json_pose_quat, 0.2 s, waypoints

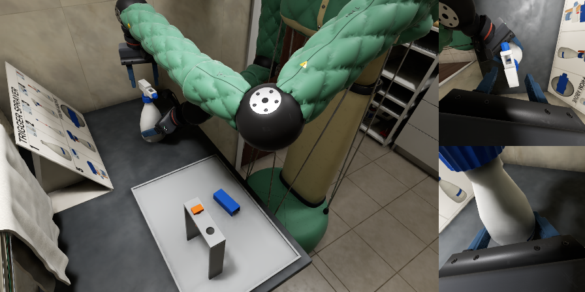R 604 -217 44, 49 -67 -56, -81 -59 -1, 82. L 605 -216 224, 0 0 -100, 94 -34 0, 58. Camera 851 545 693, -42 -59 -69, -83 55 4
{"right": {"position": [0.604, -0.217, 0.044], "rotation": [0.210, 0.787, -0.400, 0.420], "gripper": 0.082}, "left": {"position": [0.605, -0.216, 0.224], "rotation": [0.001, -0.817, -0.576, -0.001], "gripper": 0.058}}

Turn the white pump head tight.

{"right": {"position": [0.604, -0.218, 0.043], "rotation": [0.211, 0.789, -0.399, 0.417], "gripper": 0.072}, "left": {"position": [0.605, -0.216, 0.210], "rotation": [0.002, -0.815, -0.580, 0.000]}}
